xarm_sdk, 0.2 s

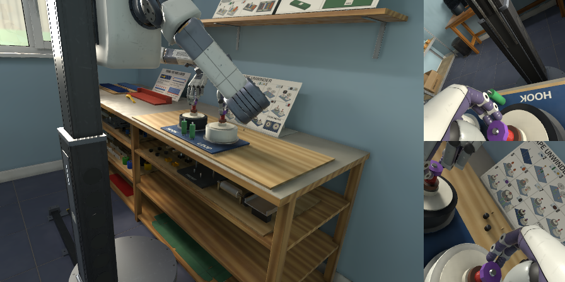R 431 -97 952, -1 0 -100, 86 51 -1, 31, tips 15 25 124, 24 71 125, 6 70 125, -10 41 58, -22 41 53. L 434 116 954, 0 0 -100, 88 48 0, 32, tips 15 -24 124, 24 -71 125, 6 -71 125, -10 -41 58, -22 -40 52. Base. Camera -333 -915 1208, 62 71 -33, 77 -64 5
right.set_servo_cartesian([430.8, -97.3, 952.0, -179.7, 0.0, 120.5])
right.set_gripper_position(272)
right.move_thumb(14.8, 24.6, 123.8)
right.move_index(24.1, 70.5, 124.9)
right.move_middle(6.0, 70.0, 125.2)
right.move_ring(-9.6, 41.0, 58.2)
right.move_little(-21.8, 41.1, 52.8)
left.set_servo_cartesian([433.6, 115.9, 953.7, -179.9, -0.3, 118.8])
left.set_gripper_position(280)
left.move_thumb(15.1, -24.4, 124.0)
left.move_index(23.6, -71.2, 125.2)
left.move_middle(6.4, -70.8, 125.3)
left.move_ring(-10.1, -40.6, 57.7)
left.move_little(-21.8, -39.9, 52.4)
base.move(0.0, 0.0, 0.0)

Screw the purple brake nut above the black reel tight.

right.set_servo_cartesian([431.8, -97.4, 953.0, -180.1, -0.3, 150.0])
right.set_gripper_position(310)
right.move_thumb(14.8, 21.6, 123.8)
right.move_index(24.1, 71.0, 124.8)
right.move_middle(6.0, 73.0, 125.2)
right.move_ring(-9.6, 40.0, 61.2)
right.move_little(-20.8, 39.1, 55.8)
left.set_servo_cartesian([432.5, 115.8, 954.7, -179.9, -0.3, 149.3])
left.set_gripper_position(308)
left.move_thumb(15.0, -22.4, 124.1)
left.move_index(23.7, -73.1, 125.3)
left.move_middle(6.5, -72.8, 125.3)
left.move_ring(-10.1, -40.7, 57.9)
left.move_little(-21.5, -39.9, 52.5)
